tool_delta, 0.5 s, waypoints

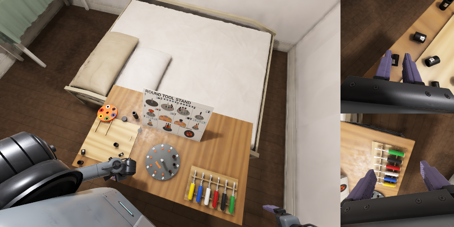R 401 692 -191, 0 100 0, 12 0 -99, 94. L -338 953 -22, -62 77 -17, -27 0 96, 26. Base. Camera 1011, 0 93 36, 100 0 0

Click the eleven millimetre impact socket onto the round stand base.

R500500500 L477499530499500502500
